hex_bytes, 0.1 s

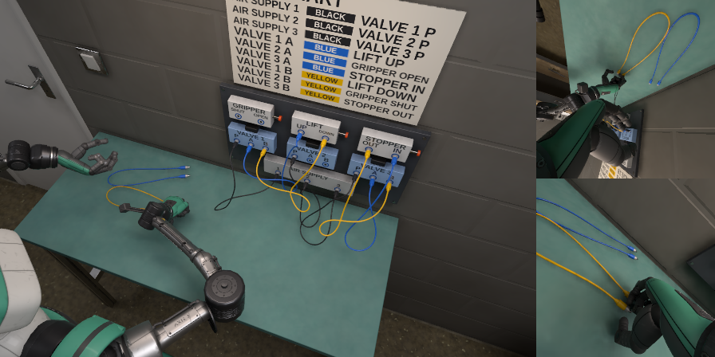R -322 1100 647, 0 100 0, 24 0 97, 12, tips 17 28 106, 18 66 107, 6 43 75, -9 40 66, -21 39 59. L -476 834 728, 73 -3 68, -41 -81 41, 29, tips 15 -25 124, 24 -68 125, 6 -69 125, -10 -40 66, -21 -39 60. Base. Camera 1104, -1 80 59, 100 1 0

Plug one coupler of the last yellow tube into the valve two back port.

8007F581C800800800E03800800800800800800800800800800800800800800800800800800800800800B3B800800800800800800800800800800800800800800800800800800
